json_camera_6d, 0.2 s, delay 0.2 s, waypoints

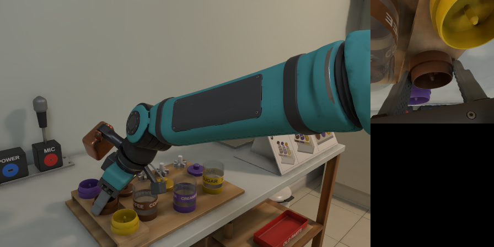R -182 175 658, -52 75 40, -29 29 -91, 56. Camera 1249, 2 -95 -31
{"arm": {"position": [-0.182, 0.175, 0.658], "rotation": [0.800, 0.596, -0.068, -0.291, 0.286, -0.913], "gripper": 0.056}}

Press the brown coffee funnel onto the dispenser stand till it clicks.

{"arm": {"position": [-0.172, 0.122, 0.656], "rotation": [0.801, 0.594, -0.069, -0.291, 0.286, -0.913], "gripper": 0.046}}
